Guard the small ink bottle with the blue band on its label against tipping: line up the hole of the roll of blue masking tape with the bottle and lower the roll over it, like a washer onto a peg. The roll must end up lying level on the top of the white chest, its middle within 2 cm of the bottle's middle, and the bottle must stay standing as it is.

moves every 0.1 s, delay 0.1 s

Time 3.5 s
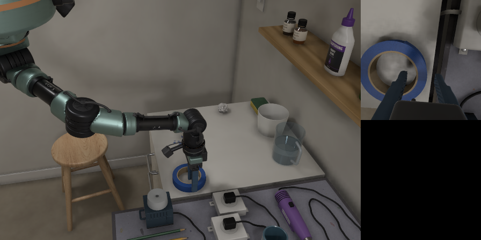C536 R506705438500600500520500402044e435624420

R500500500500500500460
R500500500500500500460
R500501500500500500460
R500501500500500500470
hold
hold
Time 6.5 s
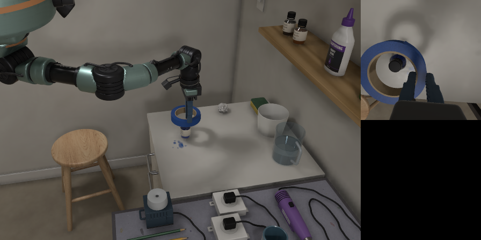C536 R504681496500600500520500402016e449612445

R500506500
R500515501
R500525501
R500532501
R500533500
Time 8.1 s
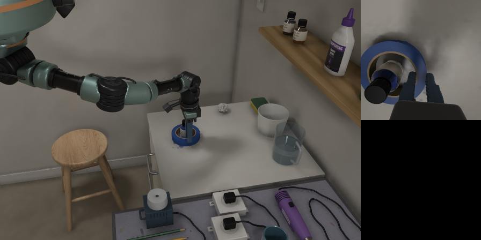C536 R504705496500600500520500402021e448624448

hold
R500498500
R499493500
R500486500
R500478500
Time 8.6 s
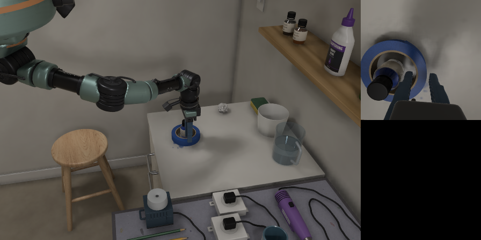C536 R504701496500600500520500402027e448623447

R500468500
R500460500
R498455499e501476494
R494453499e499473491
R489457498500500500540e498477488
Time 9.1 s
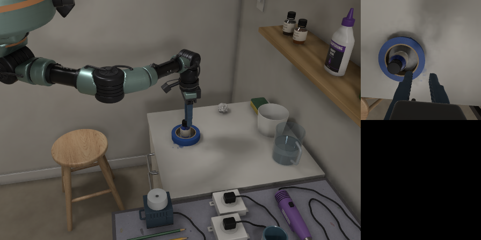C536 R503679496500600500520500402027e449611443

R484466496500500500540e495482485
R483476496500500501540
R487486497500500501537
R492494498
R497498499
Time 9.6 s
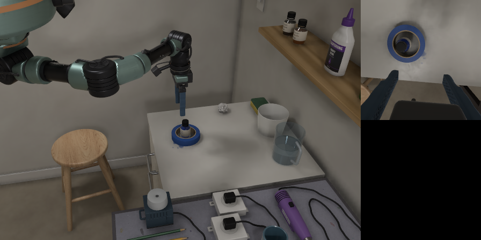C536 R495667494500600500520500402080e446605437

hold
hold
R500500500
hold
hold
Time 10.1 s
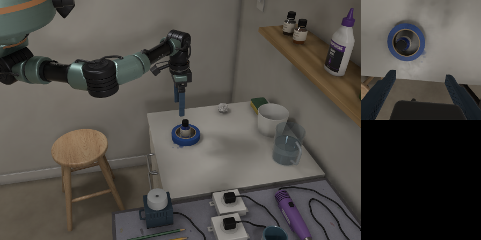C536 R495667494500600500520500402080e446605437

hold
hold
hold
hold
hold
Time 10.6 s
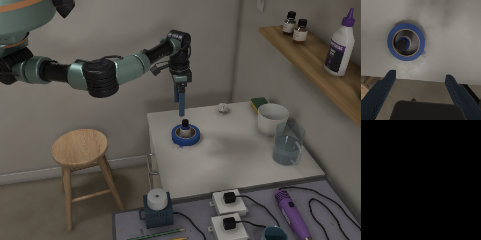C536 R495667494500600500520500402080e446605437

done
